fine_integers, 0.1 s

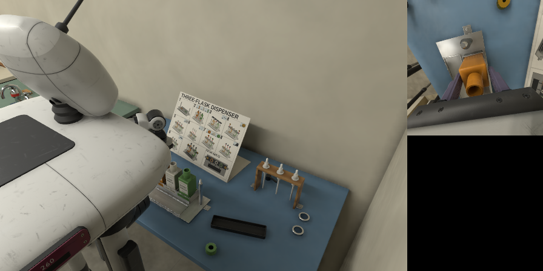R 560 190 107, 0 1 -100, 100 0 0, 58. Base. Camera -49 -482 852, 67 49 -56, 59 -81 -1
55967,18966,10658,-22236,-22141,-92,5845,0,0,0

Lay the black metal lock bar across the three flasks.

55967,18966,11958,-22235,-22143,-95,5845,12,10,5
